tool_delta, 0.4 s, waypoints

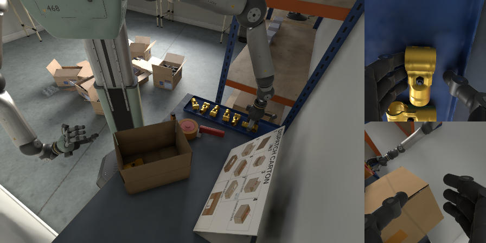R -373 629 519, 88 -46 9, -37 -81 -46, 50, tips 0 -34 145, 23 33 146, 0 33 147, -23 33 147. L 395 752 700, -1 100 0, -51 0 -86, 50, tips 0 34 145, 23 -32 147, 0 -33 147, -23 -33 147. Base. Camera 776, 3 72 70, 100 -4 0

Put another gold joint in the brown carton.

R500500500500500500501t500500500i500500500m500501500r500500500 L500494500500500497485t500492500i500510500m500508500r500508500 B500500500
